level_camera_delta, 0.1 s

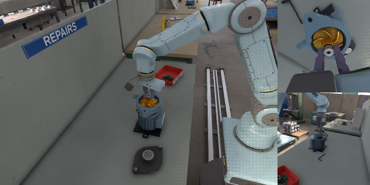R 10 460 589, 0 100 0, 80 0 -60, 22. Camera 648, -3 61 79, 100 6 0

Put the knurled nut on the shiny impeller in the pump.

R505501502499553499488
